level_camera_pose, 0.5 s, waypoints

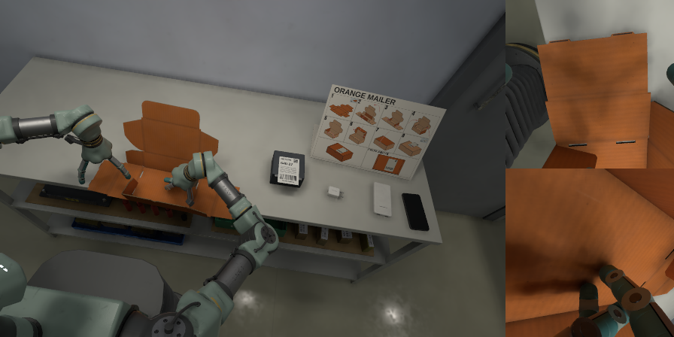R -205 936 522, -53 83 15, -82 -55 18, 27, tips 0 34 130, 12 12 155, -13 6 155. L -431 880 544, -6 100 -2, -23 1 97, 142, tips 0 81 147, 71 -41 146, -71 -41 147. Base. Camera 1754, 8 84 54, 100 -9 0
R449734380447583515418445518027t500500500i500500500m500500500 L392720386494600498477501597142t500500500i500500500m500500500 B500500500

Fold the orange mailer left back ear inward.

R449738380449585513418447521036i499500500m483481496 L381717411497600495469503595142t500499500i500501500m500501500
